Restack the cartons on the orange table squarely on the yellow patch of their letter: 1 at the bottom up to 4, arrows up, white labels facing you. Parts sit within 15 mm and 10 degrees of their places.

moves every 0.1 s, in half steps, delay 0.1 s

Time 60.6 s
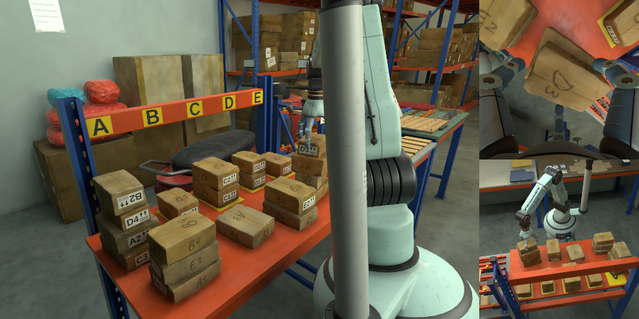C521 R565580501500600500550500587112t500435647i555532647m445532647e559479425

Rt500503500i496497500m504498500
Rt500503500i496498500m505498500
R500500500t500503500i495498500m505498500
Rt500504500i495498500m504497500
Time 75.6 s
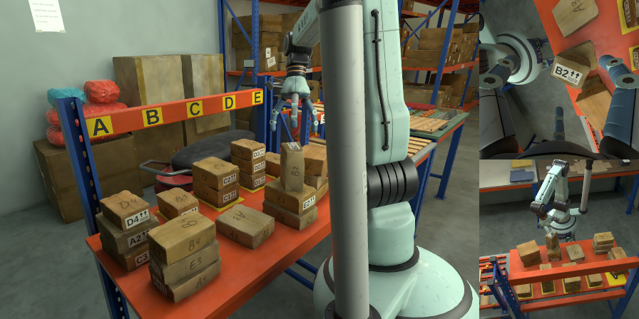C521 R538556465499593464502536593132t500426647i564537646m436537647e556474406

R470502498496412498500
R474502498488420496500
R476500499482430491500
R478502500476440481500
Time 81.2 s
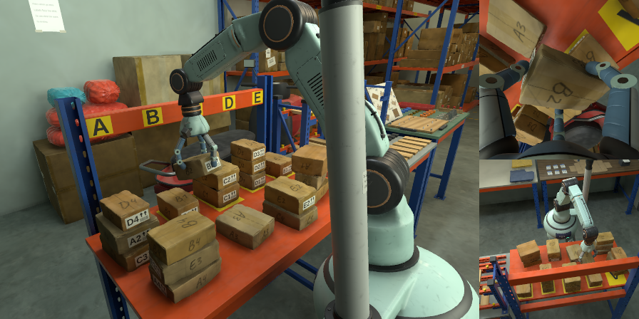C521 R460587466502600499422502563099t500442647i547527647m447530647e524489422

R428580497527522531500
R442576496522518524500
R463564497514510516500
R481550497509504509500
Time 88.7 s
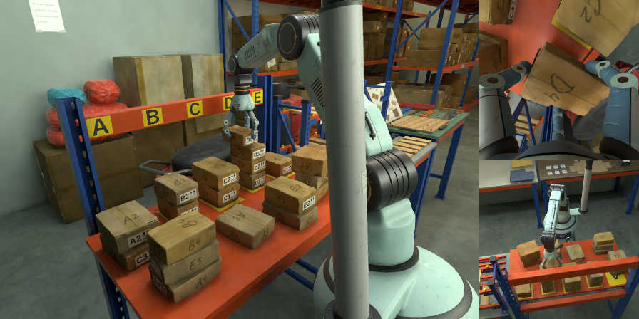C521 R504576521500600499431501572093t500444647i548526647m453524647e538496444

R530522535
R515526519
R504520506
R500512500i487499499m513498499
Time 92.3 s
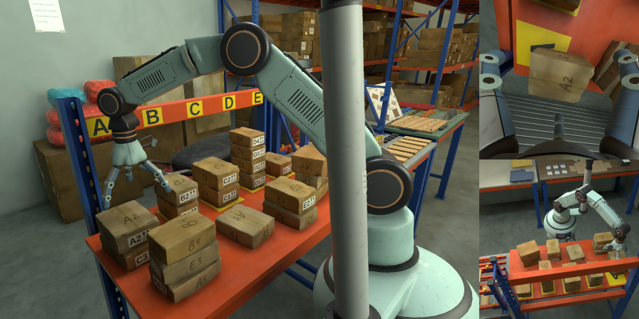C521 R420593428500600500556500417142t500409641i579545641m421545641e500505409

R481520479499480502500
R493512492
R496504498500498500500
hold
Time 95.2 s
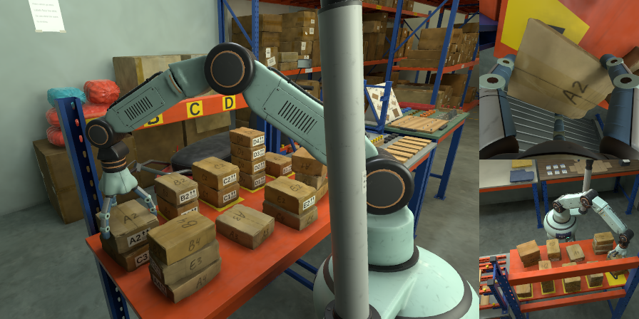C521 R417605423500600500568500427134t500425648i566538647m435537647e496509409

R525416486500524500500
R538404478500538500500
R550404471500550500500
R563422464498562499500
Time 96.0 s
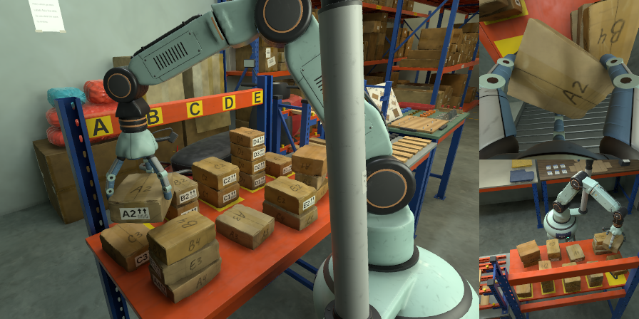C521 R443578408499600500486500401134t500425648i566538647m435537647e523484402

R588498448500590500500
R576508455498576499500
R560518465499558497500
R538524478499540497500
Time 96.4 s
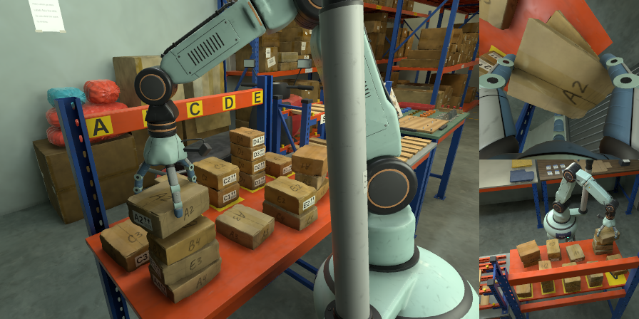C521 R460580398499600500434500425134t500425648i566538647m435537647e536478400

R520526487498522499500
R507520495498508499500
R503512499
R500504500500500500500
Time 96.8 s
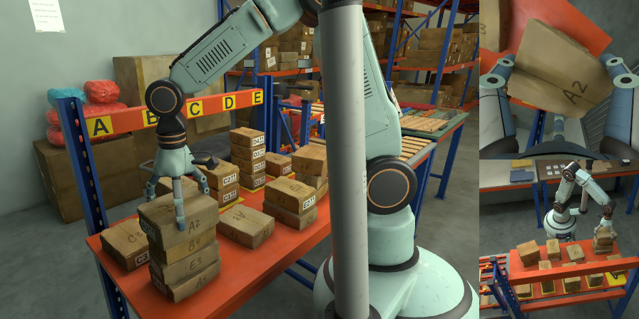C521 R462584397500600500427500432134t500425648i566538647m435537647e536478399

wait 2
Rt500504501i494497502m506497502
R500498500t500501500i500500501m500500501
R500484500t500498500i502501500m498501500
R499468502500502500500t500496500i503502500m497502500
R490454506500510500500t500491498i506504498m493504498
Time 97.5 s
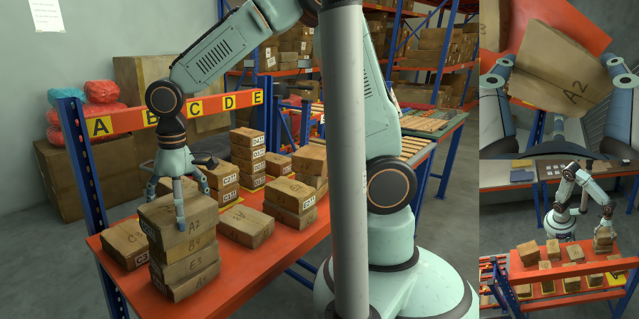C521 R462582397500600500427500432138t500423647i568539647m433537647e538477399

R479448512500522500500i506504498m494504498
R458454522500542500500t500495498i503502498m496503498
R442462531500560500500i501501499
R427480540500576500500
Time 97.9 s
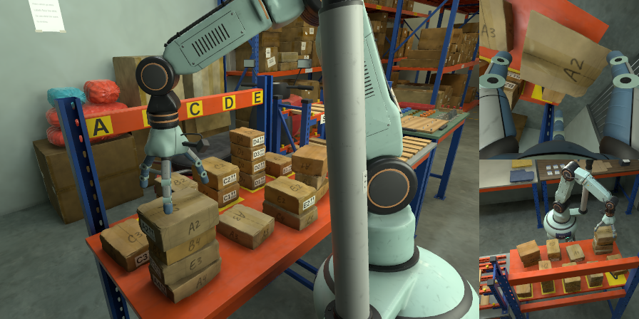C521 R455572400500600500413500451142t500415645i573542645m427542645e535478400

R415494545500586500500
R411502549500592500500
R412506548502590501500
R421518543502582501500
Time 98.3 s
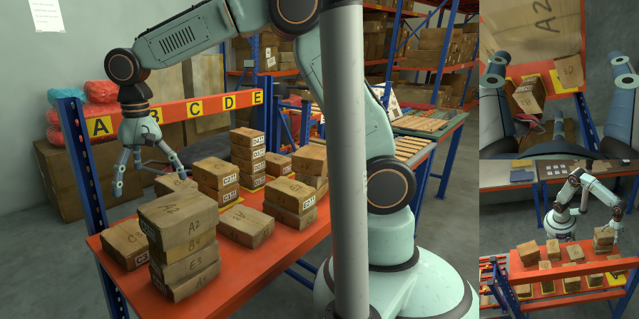C521 R437570410500600499401501515142t500415645i574542645m426542645e518488403

R432536538502572501500
R447564530502556501500
R461588521501540503500
R475608514501528503500
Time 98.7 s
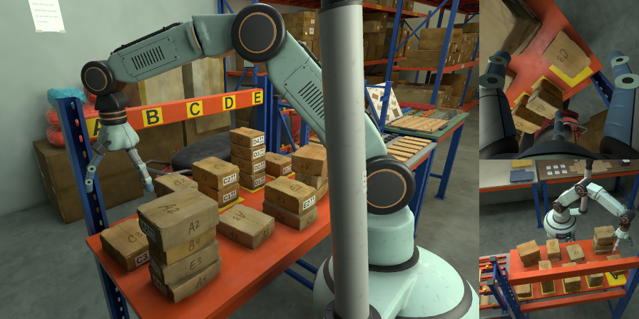C521 R423580417501600500420501560142t500415645i574542645m426542645e504499406

R484618510499518502500
R488610505499512502500
R492594503502508501500
R496566503502504501500
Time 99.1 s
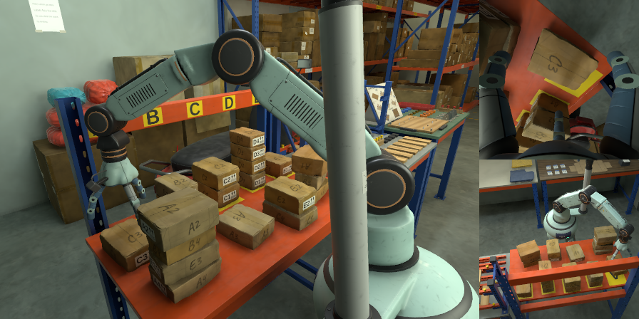C521 R419604419501600500429501571142t500415645i574542645m426542645e496508408

R499542502
R499520502499502502500
R500506500
hold
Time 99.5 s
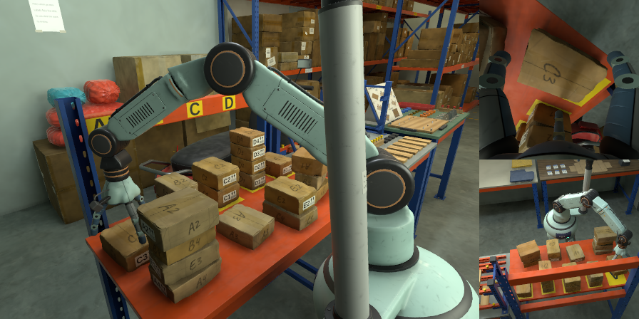C521 R419612420500600500431500572142t500415645i574542645m426542645e495510408

hold
R505510498500496500500t500509502i497498502m505498502
R513524497500492500500
R513538497500492500500i496498501m504498501
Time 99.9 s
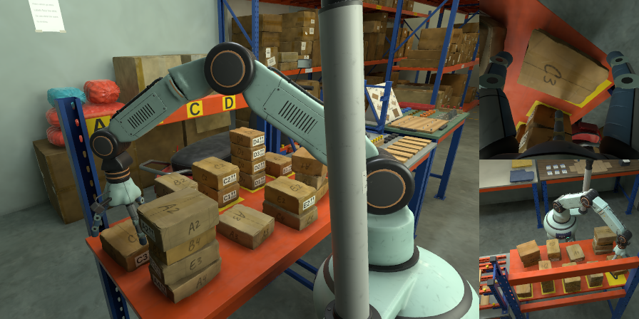C521 R420615419500600500429500570142t500421647i572541646m430541646e495510408

R508546497500494500500t500504500i496498500m505497500
R505542498i495497500
R503530499t500502500i495497500m504497500
R500516500t500502500i495497500m504497500
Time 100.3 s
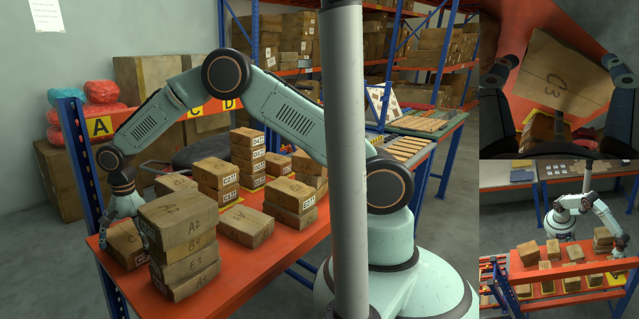C521 R421623419500600500427500568134t500426647i565538647m435538647e493513409

Rt500502500i496497500m504497500
Rt500502500i496497500m504498500
Rt500503500i499500500m504498500
Rt500503500i500501500m500501500
Rt500499500i497499501m502499501
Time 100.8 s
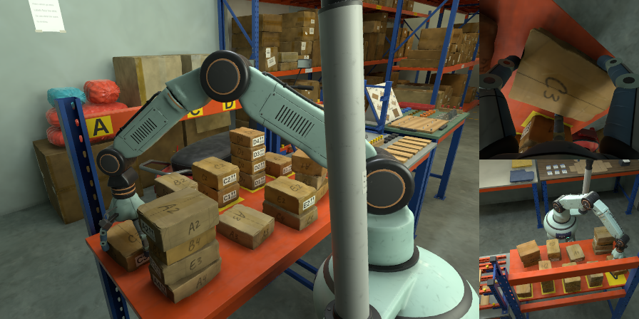C521 R421624419500600500427500568126t500428647i562535647m439535647e492514409

Rt500503501i491495502m507496502
Rt500507502i486492502m513493502
Rt500509502i485492502m514492502
Ri486493502
R500498500
R502486501m513494501
R504468504
R511442514
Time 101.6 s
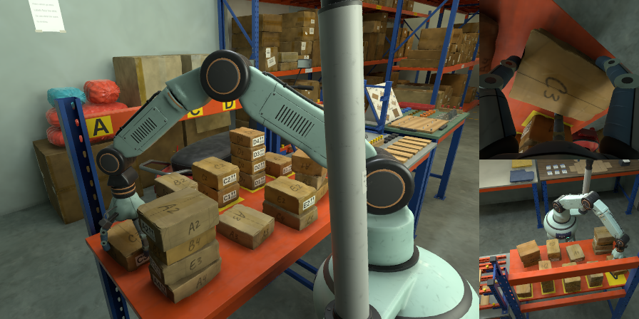C521 R421622419500600500427500568123t500429647i561534647m440534647e494512409

R517420524
R528402538
R537394552500502500500
R544394560
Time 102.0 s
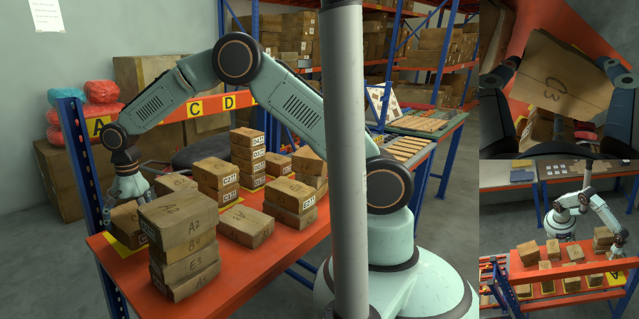C521 R426604426500600500427500568123t500429647i561534647m440534647e503501411

R548402564501502498500
R554420571501502498500
R559438583
R568460592500504500500
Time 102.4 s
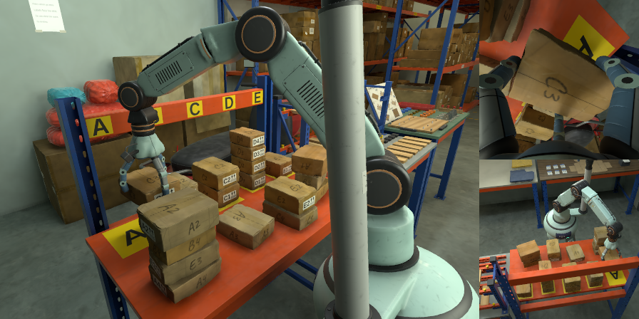C521 R437585441500600500428500569123t500429647i561534647m440534647e515492415

R574478599
R576488603501504498500
R577492605
R579492606
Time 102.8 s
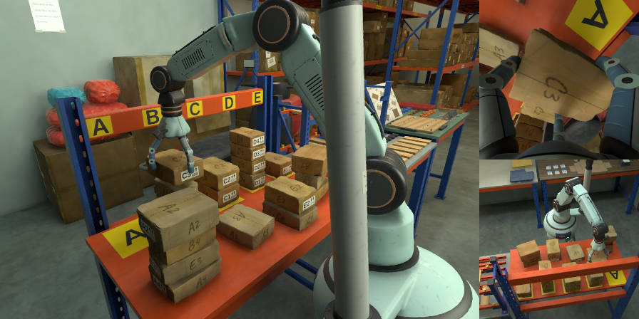C521 R453580463500600499430500571123t500429647i561534647m440534647e524490421

R580492604502502501500
R575498600502504501500
R568506592501504498500
R555520574
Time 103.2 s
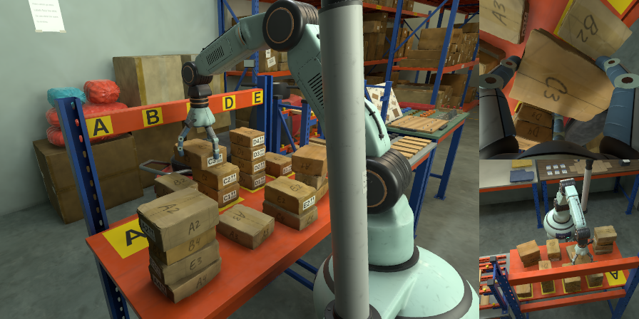C521 R470580485499600499431500572123t500429647i561534647m440534647e529491429

R541532556
R524540532
R511540514
R503528504
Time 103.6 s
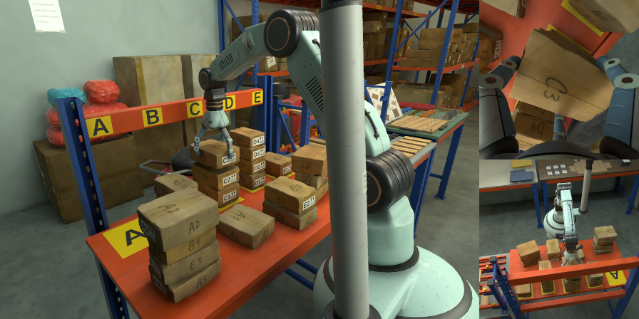C521 R477587496500600499431500573123t500429647i560534647m440534647e528494435

R500512500
R500504500
Rm513493502
hold
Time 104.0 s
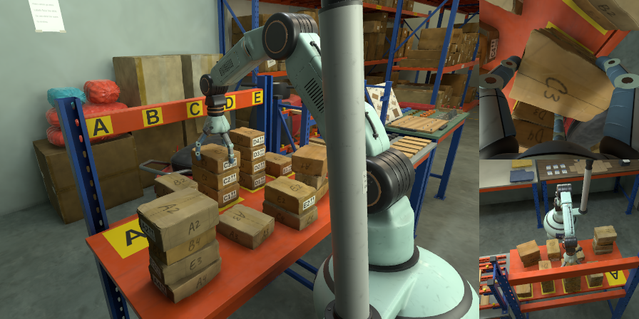C521 R478590496500600500431500573123t500430647i560535647m440534647e528494435

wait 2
Rt500506501i490494502m510494502
R500498500t500502501i497498501m503498501
R501486498t500499500i501501500m499501500
R504472497t500497500i503502500m498502500
R513452491t500495500i504503500m496503500
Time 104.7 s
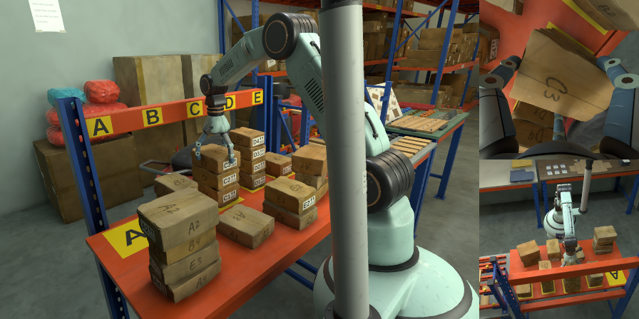C521 R478588496500600500431500573126t500429648i562535647m439534647e529493434

R530442484500502500500t500492500i508505500m492505500
R553440470t500494499i505503500
R571446460m497502500
R587464451
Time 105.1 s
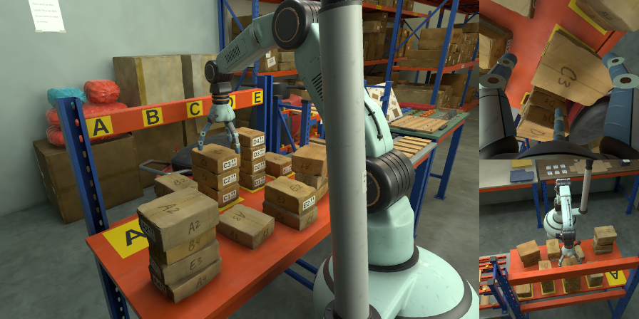C521 R486576491500600500432500573142t500421647i569540647m431540647e538484425

R596486447500502500500
R594512446
R594534446498502499500
R590550449
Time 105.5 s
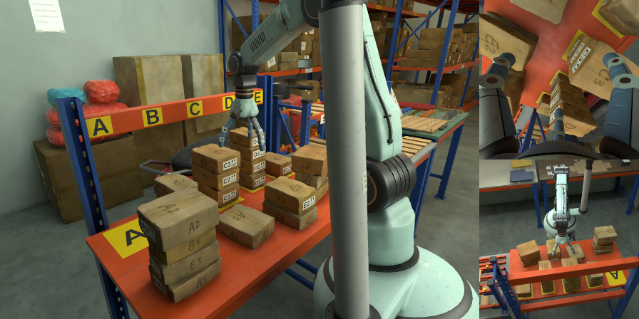C521 R507575480499600501433499574142t500420646i569540647m431540647e550476412

R590560449499502497500
R590564449
R589562451
R581556453
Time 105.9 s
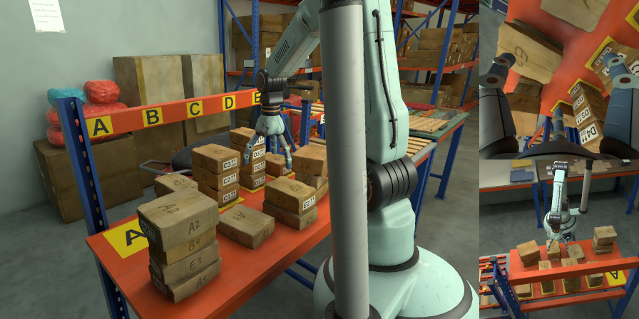C521 R527589469499600500434499575142t500420646i569540647m431540647e555474405

R568546462500502500500
R547534472
R531522482
R515510492499500497500
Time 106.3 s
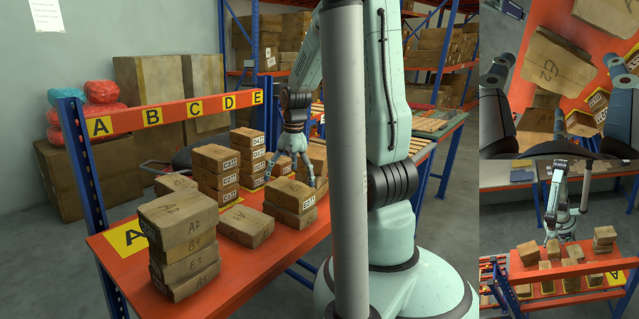C521 R540598462499600500434499575142t500420646i569540647m431540647e556473403

hold
hold
hold
R503512499t500506500i496498500m504498500
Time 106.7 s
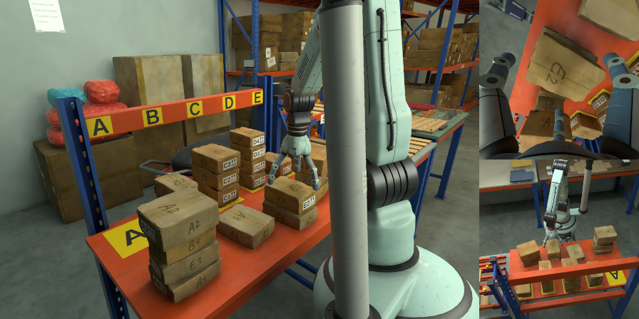C521 R541599461500600500434500575142t500420646i569540647m431540647e556474403

R503526499500498500500
R503540499i496498500m504498500
R503546499500498500500t500503500i496498500m503498500
R503540499i496498500m503498500
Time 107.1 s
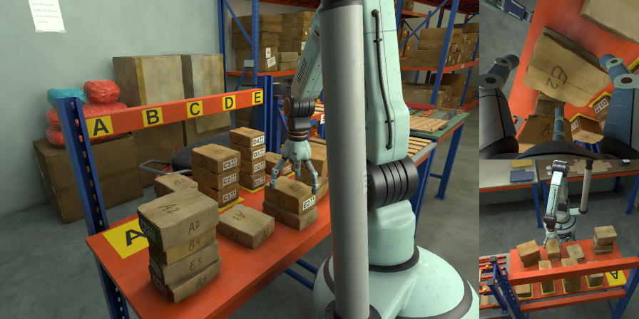C521 R542605461500600500433500575132t500426647i564537647m436537647e554475410

R501530498t500502500i497498500m503498500
R500514500t500503500i497498500m503498500
R500504500t500503500i497498500m503498500
Rt500503500i497498500m503498500
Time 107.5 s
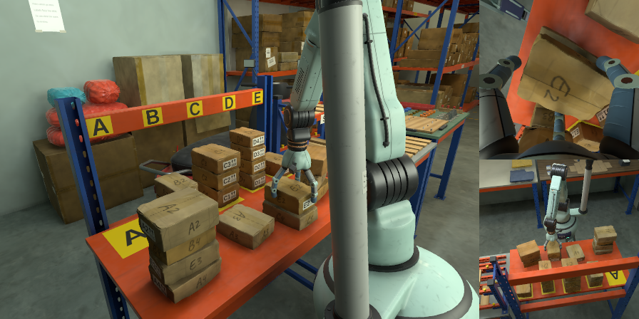C521 R542610461500600500433500574123t500430647i560535647m440535647e553476414

Rt500503500i497498500m503498500
Rt500503500i497498500m503498500
Rt500503500i497498500m503498500
Rt500503500i501501500m503498500
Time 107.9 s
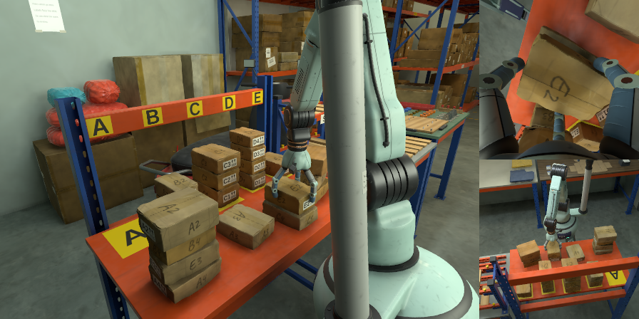C521 R542610461500600500433500574115t500435647i557533647m443532647e553476414

Rt500503500m499501500
Rt500499500i499500500m500501500
Rt500502501i494497501m505498501
Rt500506501i489494501m510494501
Rt500509501i486492501m513493501
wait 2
Ri488494501
R500498500
R500486504
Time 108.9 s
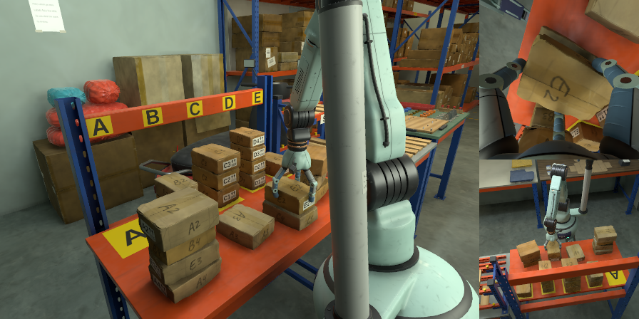C521 R542610461500600500433500574111t500437647i556532647m445531647e553476413

R500470509
R500444518
R500418527
R500398540
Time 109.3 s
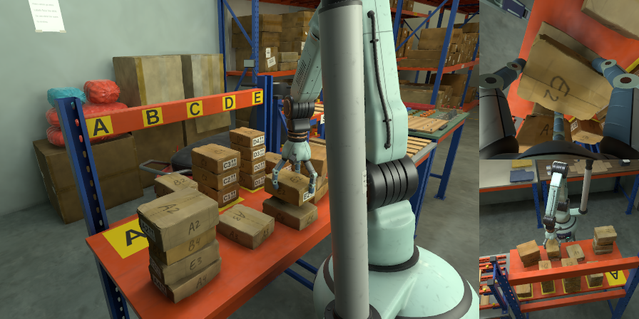C521 R542599465500600500433500574111t500437647i556532647m445531647e556474406

R499388551
R500392567
R501402579500498500500
R500418594
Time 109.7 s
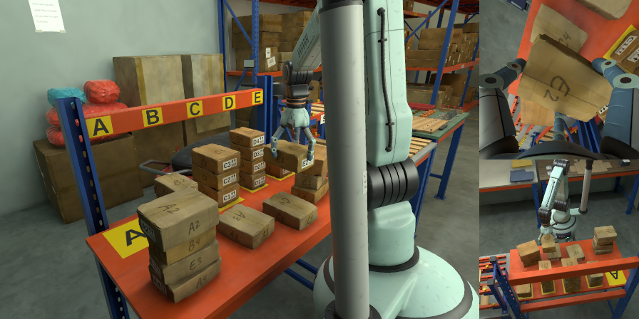C521 R542575478500600500433500574111t500437647i556532647m445531647e557473403

R498430606
R498446615
R499458623
R499474627
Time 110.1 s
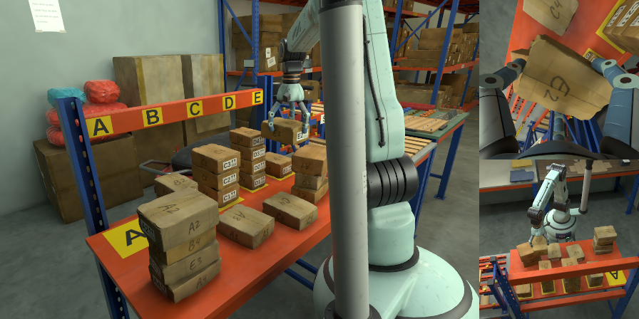C521 R542562503500600499433501574110t500437647i556531647m445531647e554479421

R499490627
R499512623t500505500m513496501
R500536612t500503500i487496501
R498564597i486497500m514497500
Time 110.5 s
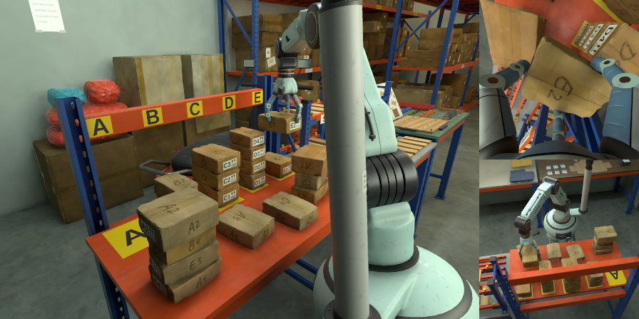C521 R541565529500600498433501574106t500441648i555529647m445529648e553492445

R498586586504498500500i486498500
R498600577
R498608571m514498501
R499608560502500501500
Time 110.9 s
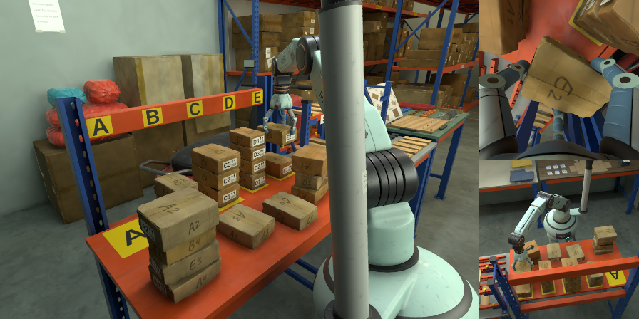C521 R541585547500600499432501573106t500441648i555530647m445529647e552510462

R498600548
R496578530t500501500i486498501m515498500
R496558516
R498534508m514498500
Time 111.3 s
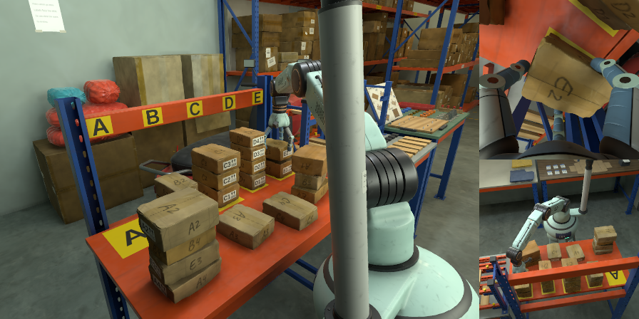C521 R541603554500600499432501573106t500442648i555530647m446530647e551524471

R499518502i486499501
hold
R500512500i485498501m514498501
Rt500500499m515498501
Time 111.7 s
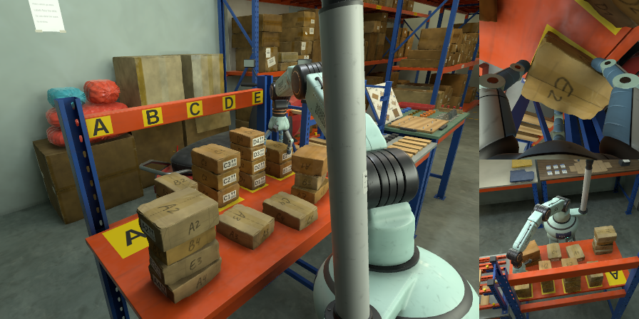C521 R541605555499600501432499573106t500441647i555531647m446530647e551524471

Ri486499501
Rt500499500i490498501m511497501
Rt500500501i496500501m504499501
R500508500t500500501i501500500m499500500
R501494498t500498500i502502500m497502500
R502472496500498500500t500495500i503503500m496503500
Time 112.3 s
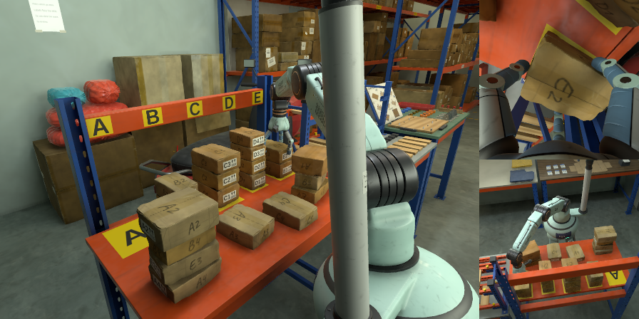C521 R541605555500600500432500573109t500441648i557531647m444530647e551524471

R504444491500490500500t500483500i513509500m487509500
R509422482502480501500t500473496i523514493m479514495
R518404469503466504500t500477494i517510494m482511494
R527398455502452505500t500486494
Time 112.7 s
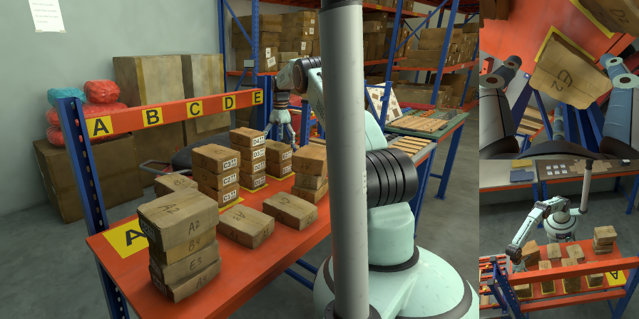C521 R542592552499600501424498565142t500418646i574542644m428541645e553513465

R534410445504438506500t500494496i502502498m496503497
R538434436503428508500
R542464429502420510500t500499500
R544486426499414511500
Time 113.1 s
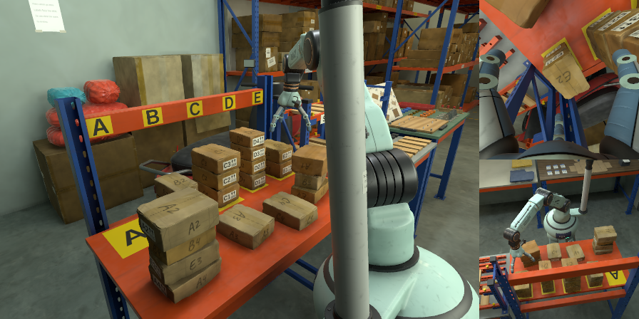C521 R550574539492600502403492521142t500409641i579545641m421546641e558496451

R545504424496410512500
R546514420496408512500
R545518422495410511500
R544520426493412510500
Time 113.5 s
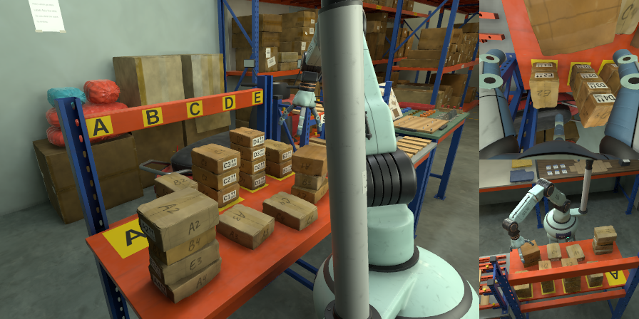C521 R560576522485599493412483456142t500409642i579545641m421546641e562489443

R537524438492424507500
R529526452493440505500
R519526467495462502500
R509522482497480501500
